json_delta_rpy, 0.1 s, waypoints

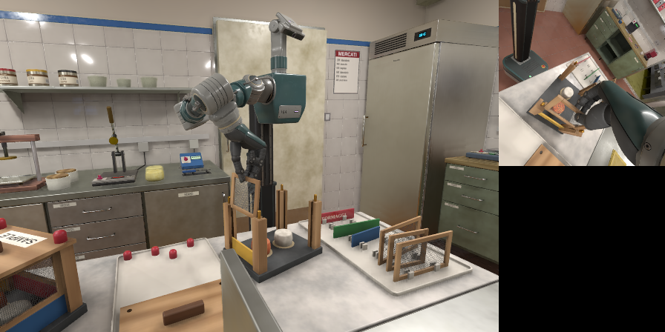R 469 -461 249, 6 -8 -100, -9 99 -8, 2, tips 14 38 125, 24 55 126, 6 54 125, -10 41 61, -21 40 55. Base. Camera 1026 -809 406, -82 53 -19, 55 84 -2

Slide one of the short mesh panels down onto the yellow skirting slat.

{"arm": {"position": {"x": 0.4, "y": -5.6, "z": -4.0}, "rotation": {"roll": 3.6, "pitch": -0.1, "yaw": 0.0}, "grip": 0.00, "thumb": {"thumb_x": 1.0, "thumb_y": 13.0, "thumb_z": -5.0}, "index": {"index_x": -1.0, "index_y": -5.0, "index_z": -2.0}, "middle": {"middle_x": 0.0, "middle_y": -6.0, "middle_z": -3.0}, "ring": {"ring_x": 0.0, "ring_y": 0.0, "ring_z": -3.0}, "little": {"little_x": 0.0, "little_y": 1.0, "little_z": -2.0}}}
